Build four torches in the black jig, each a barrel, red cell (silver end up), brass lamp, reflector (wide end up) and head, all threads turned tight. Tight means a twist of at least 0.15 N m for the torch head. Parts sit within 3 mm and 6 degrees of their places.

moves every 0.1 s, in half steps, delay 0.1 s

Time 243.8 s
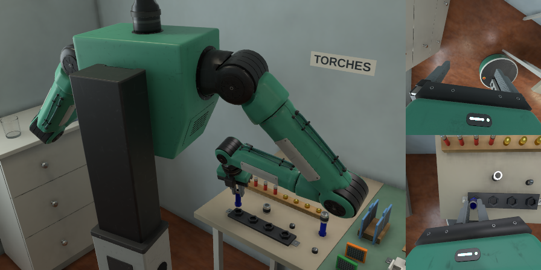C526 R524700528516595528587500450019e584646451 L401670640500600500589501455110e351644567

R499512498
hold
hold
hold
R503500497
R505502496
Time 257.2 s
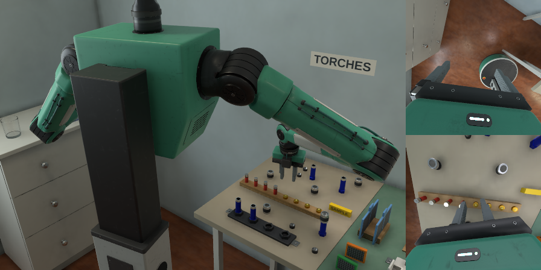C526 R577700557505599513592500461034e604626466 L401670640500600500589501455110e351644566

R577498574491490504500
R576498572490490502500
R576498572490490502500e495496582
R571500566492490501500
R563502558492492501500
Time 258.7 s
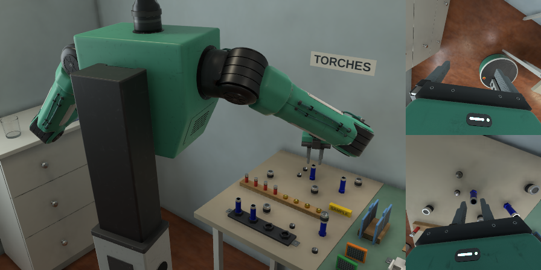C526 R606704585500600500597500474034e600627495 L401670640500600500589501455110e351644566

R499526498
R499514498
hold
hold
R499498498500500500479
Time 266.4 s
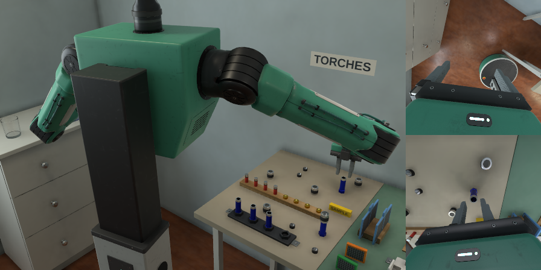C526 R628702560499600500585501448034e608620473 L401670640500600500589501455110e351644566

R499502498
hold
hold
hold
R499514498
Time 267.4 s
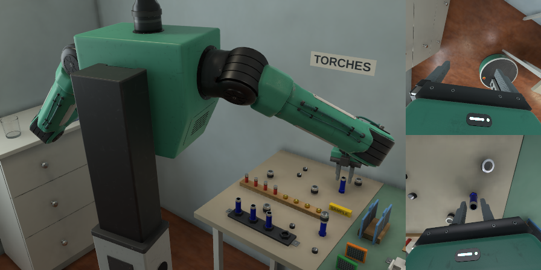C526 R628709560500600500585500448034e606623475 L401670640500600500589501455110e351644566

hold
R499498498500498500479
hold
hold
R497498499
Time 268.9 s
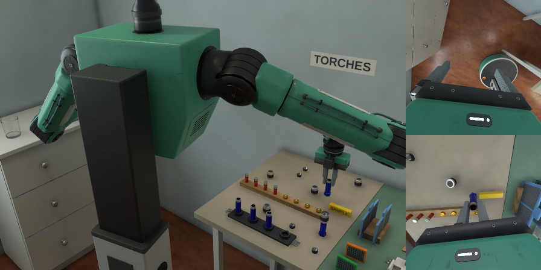C526 R603698536500600501581500442019e610610449 L401670640500600500589501455110e351644566

R417498420498506501500
R417498420498506501500
R417498422501506502500
R417498422501506502500
R417498422500506500500
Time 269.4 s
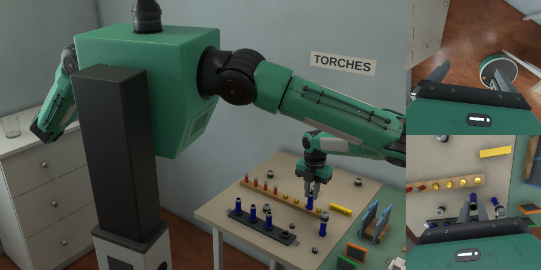C526 R584697518500600501578500437019e610603439 L401670640500600500589501455110e351644566

R417500422500506500500
R421504425500506500500
R427510429498506501500
R442514444
R464518465501504502500
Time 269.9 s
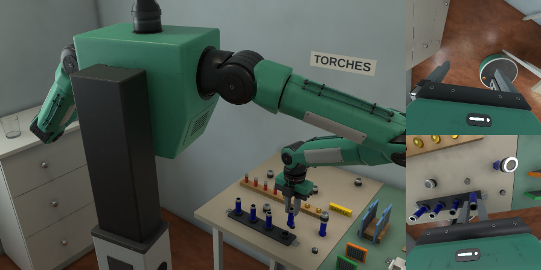C526 R562699498500600500575500433019e608599431 L401670640500600500589501455110e351644567

R482518484
R494514492500502500500
R498506496
hold
hold
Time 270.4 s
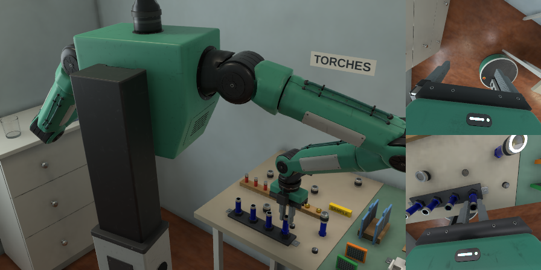C526 R560702496500600500573500432019e607600431 L401670640500600500589501455110e351644567

R500502500
R500504500
R499506498
R499508498
R499510498
R499512498
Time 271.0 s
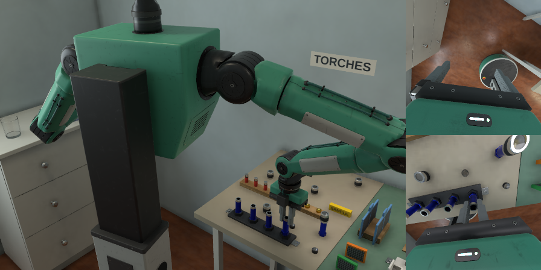C526 R560704496500600500574500432019e607602431 L401670640500600500589501455110e351644567

R499512498
R499510498
R499508498
hold
R499498498
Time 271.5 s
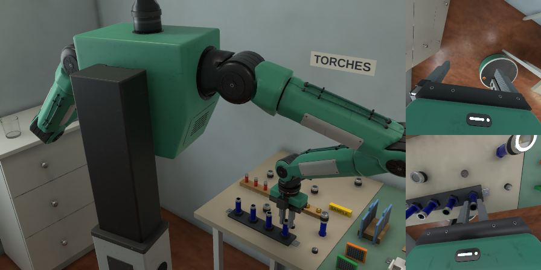C526 R560707496500600500574500432019e606604431 L401670640500600500589501455110e351644567

hold
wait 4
R499500498500500500510
hold
hold
hold
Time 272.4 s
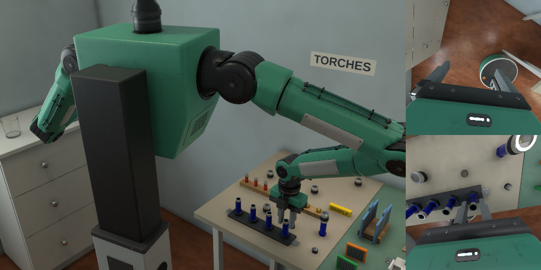C526 R560707496500600500574500432029e606603431 L401670640500600500589501455110e351644567

R499498498
R499488498
R499472498
R496464512
R493466535500500500497
R486478564
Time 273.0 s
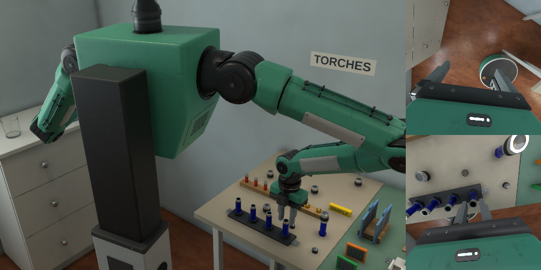C526 R560702496500600500573500432029e607601431 L401670640500600500589501455110e351644567

R480488586
R477496601500498500500
R477498605
R477500605
R476502603
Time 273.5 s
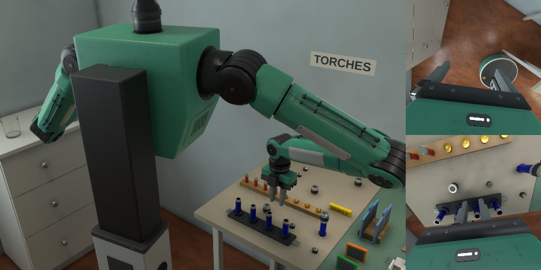C526 R555699522500600500574500433026e602625447 L401670640500600500589501455110e351644567

R477504605
R478506602500498500500
R476506603e472548598
R476506603502498499500
R479506600
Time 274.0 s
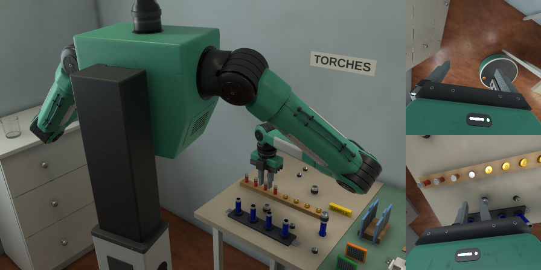C526 R549701550499600499575500433026e594640472 L401670640500600500589501455110e351644566

R481508590
R485508569
R490510543
R494510522
R499508507
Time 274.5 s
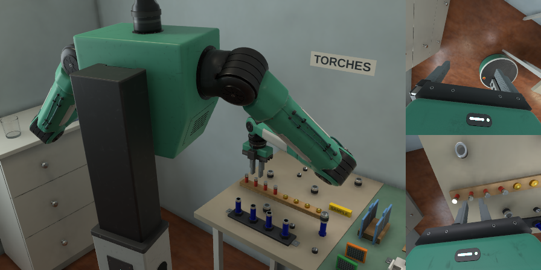C526 R545704568500600500575500434026e587645486 L401670640500600500589500455110e351644566

R500504500500498500500
R501502497
hold
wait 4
R500498496
hold
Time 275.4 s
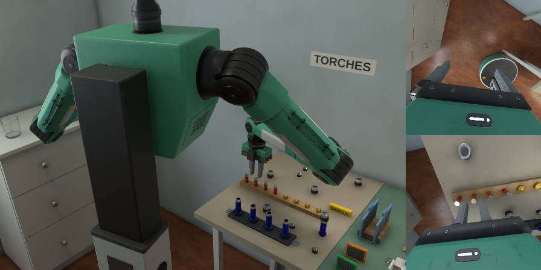C526 R545705569500600500575500434026e587645486 L401670640500600500589501455110e351644566

hold
R501500497
R501508497
R502516495
R500520496
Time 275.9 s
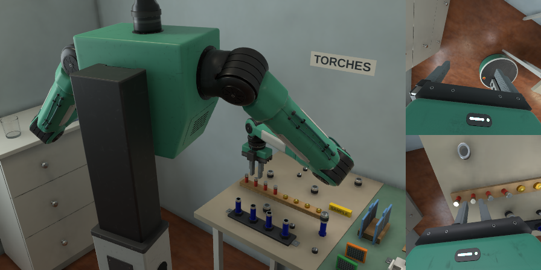C526 R545706569500600500575500434026e587645486 L401670640500600500589501455110e351644566

R501516497
R500508500
hold
hold
R501498497502500499483
hold
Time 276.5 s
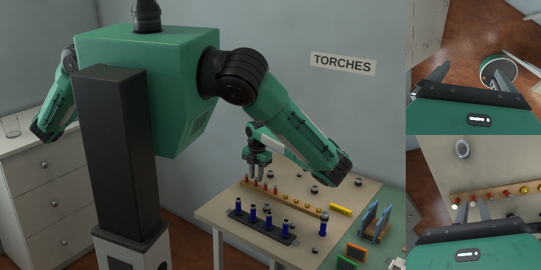C526 R545709569500600500575500434026e586646486 L401670640500600500589500455110e351644566

hold
hold
hold
hold
R501496497
R501482497
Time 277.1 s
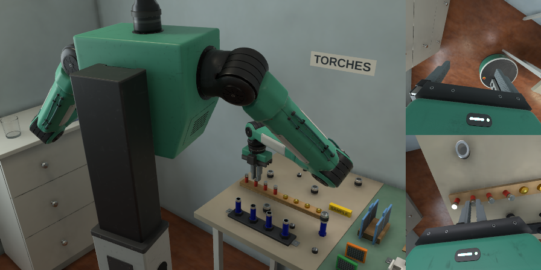C526 R545709568500600500575500434013e586646485 L401670640500600500589501455110e351644566

R498464496
R494448485
R485442469
R474448444
R463456422e515490463
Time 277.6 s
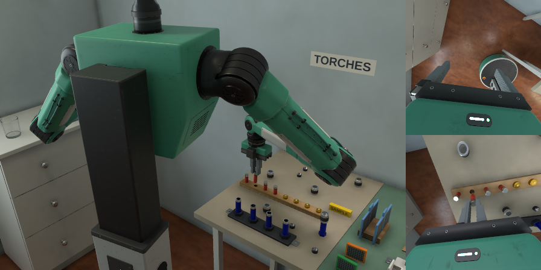C526 R543698565500600501575500434013e589644482 L401670640500600500589500455110e351644566

R456466410
R453472409
R455478408498502501500
R455480408
R457484412
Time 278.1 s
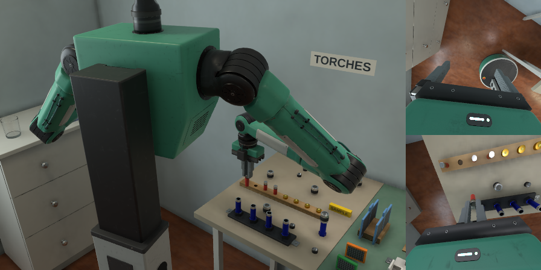C526 R531690542500600500575500434013e590643469 L401670640500600500589500455110e351644566

R461488423
R473498446
R484508468
R495510487
R498508494
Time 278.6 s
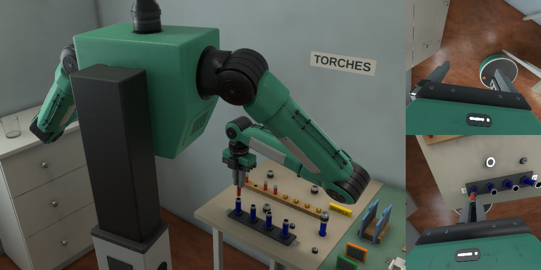C526 R524689527500600500575500434013e589644462 L401670640500600500589501455110e351644567

hold
hold
hold
R501502497
R501504497
R500508496
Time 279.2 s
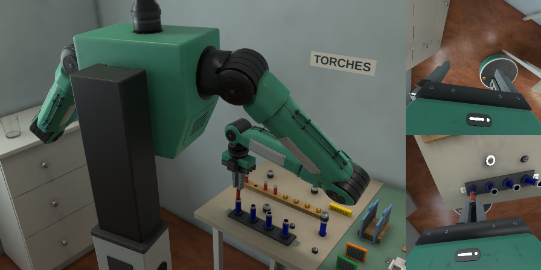C526 R524691527500600500575500434013e589644462 L401670640500600500589501455110e351644566

R500510496
R501510497e505496502
R501510497
R501508497
hold
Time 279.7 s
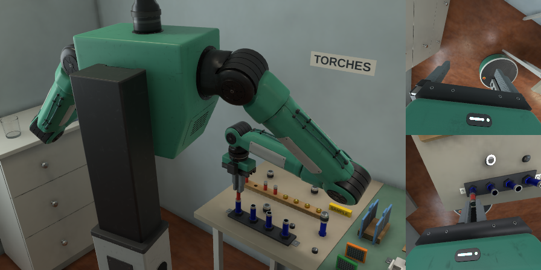C526 R524693527500600500575500434013e589644461 L401670640500600500589501455110e351644566

hold
hold
R499518498
R500536500
R499542498
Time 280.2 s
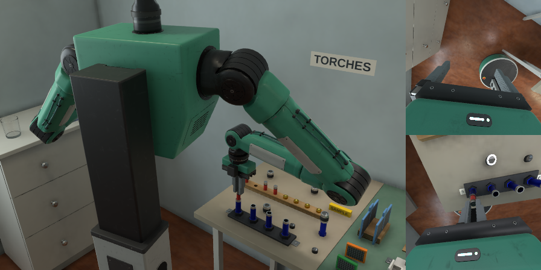C526 R524697527500600500575500434013e589644461 L401670640500600500589501455110e351644566

R499534498500500500514
R499520498
hold
R499500498
R500498500
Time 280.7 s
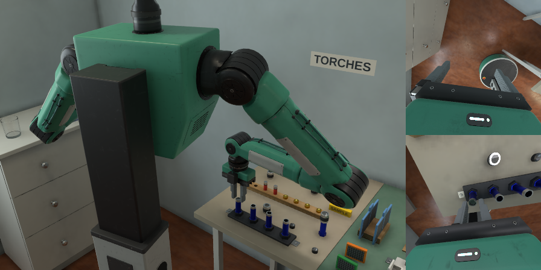C526 R524702527500600500575500434027e588645460 L401670640500600500589501455110e351644566

R503492512
R508486529
R516488558
R523494586
R528498603e495506576
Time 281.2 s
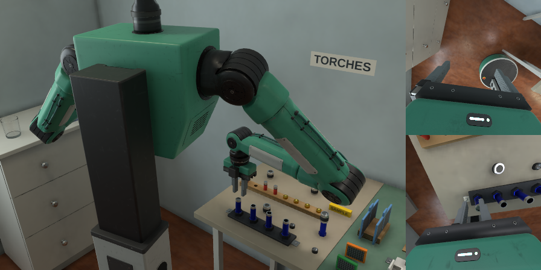C526 R527701539500600500575500434027e587647468 L401670640500600500589501455110e351644566

R529500605e494504578
R529502605e491502577
R525504602
R526504598
R523506586
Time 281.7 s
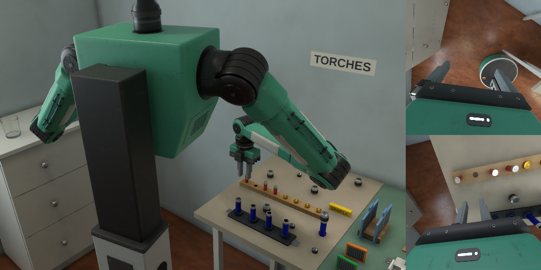C526 R533702564500600499575500434027e585647485 L401670640500600500589501455110e351644566

R517510562
R511512537
R506510515
R501506502
hold
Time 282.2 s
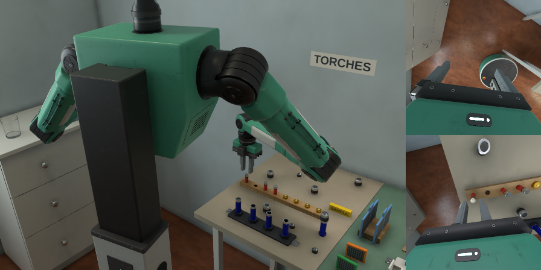C526 R536704576500600500575500434027e581648495 L401670640500600500589501455110e351644566

R501500497
R501500497
hold
R501500497
R501508497
R502518499
R501520497
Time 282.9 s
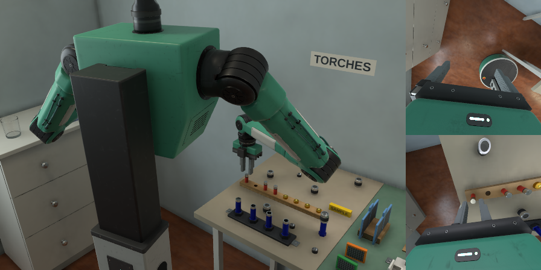C526 R536707576500600500575500434027e581648495 L401670640500600500589500455110e351644566

R501516497
R499508498
hold
hold
R502498499500500500482
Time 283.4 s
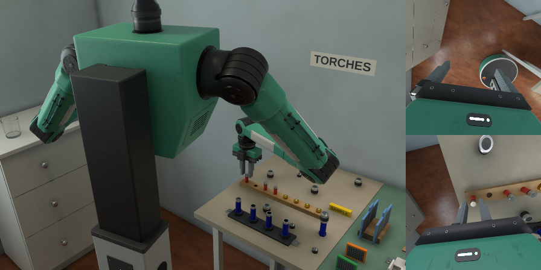C526 R536709576500600500575500434027e580649494 L401670640500600500589500455110e351644566

hold
R501500497
hold
R501496497
R501482497
R502462495
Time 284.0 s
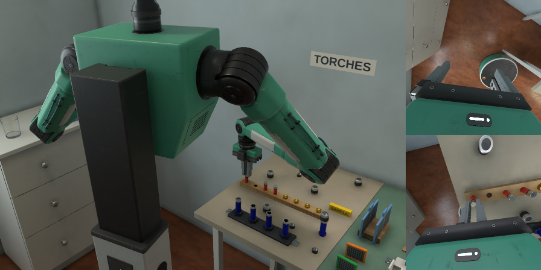C526 R536709576500600500575500434013e580649495 L401670640500600500589500455110e351644566

R500450480
R499446461e526484480
R498452434
R502460410
R500470396
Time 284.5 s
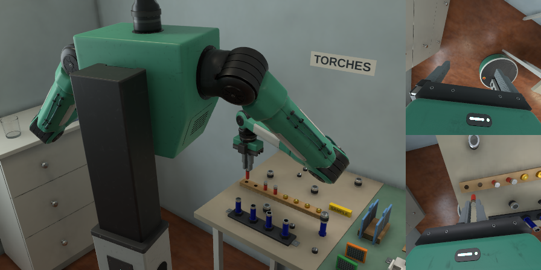C526 R536696564500600500575500434013e587645486 L401670640500600500589500455110e351644566

R500474392
R498478392
R499482394500500500500
R499484394
R499486394e530458420
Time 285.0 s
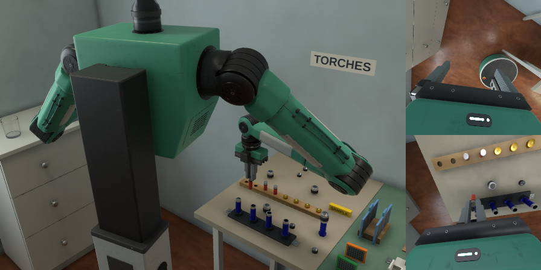C526 R536690536500600500575500434013e594639464 L401670640500600500589500455110e351644566

R499488399
R500492411
R500500437
R499508461
R499510483
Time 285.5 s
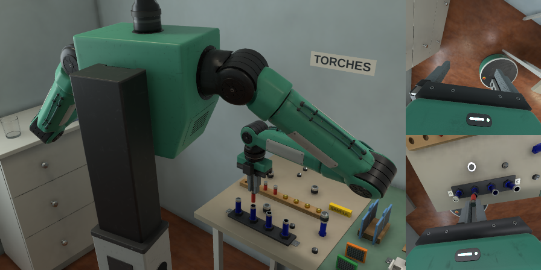C526 R536689517500600500575500434013e598630449 L401670640500600500589501455110e351644566

R500508494
hold
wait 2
R500500500
R500504500
R500506500
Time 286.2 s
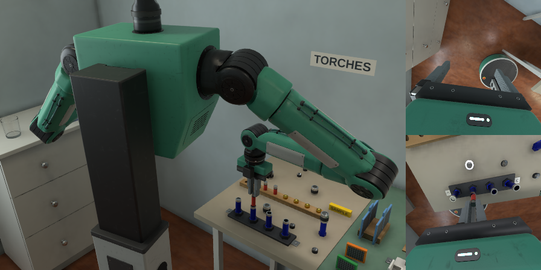C526 R536690517500600500575500434013e598630448 L401670640500600500589501455110e351644566

R499508498
R499510498
R499510498
R499508498
hold
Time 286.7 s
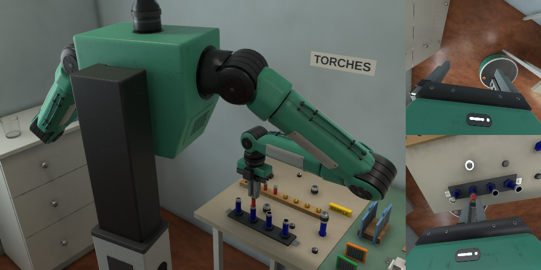C526 R536693517500600500575500434013e598631448 L401670640500600500589501455110e351644566

hold
hold
R501518497
R501538497
R499544498
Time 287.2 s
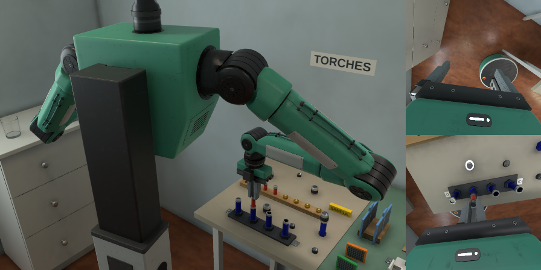C526 R536696517500600500575500434013e597632448 L401670640500600500589501455110e351644566

R499536498500500500514
R499520498
hold
hold
R502496499
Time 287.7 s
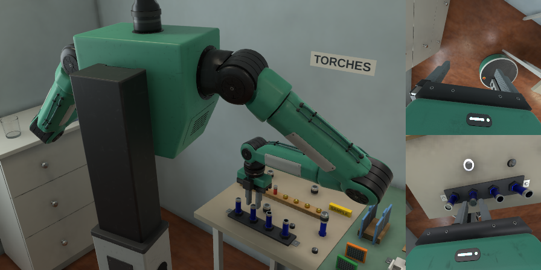C526 R536702517500600500575500434027e595633447 L401670640500600500589501455110e351644566

R506492508
R511486526
R521488554
R531494578
R537498593e503516564
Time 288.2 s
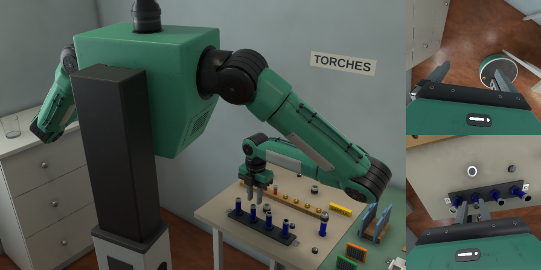C526 R539700525500600500575500434027e596635454 L401670640500600500589501455110e351644566

R538500597e501514569
R539502599e496516569
R537504595e494514568
R534506588
R532508578
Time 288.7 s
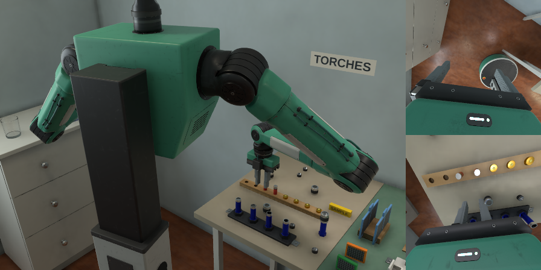C526 R548701548500600499575500434027e595638468 L401670640500600500589501455110e351644566

R523510555
R513512531
R505510513
R501506502
R501504497
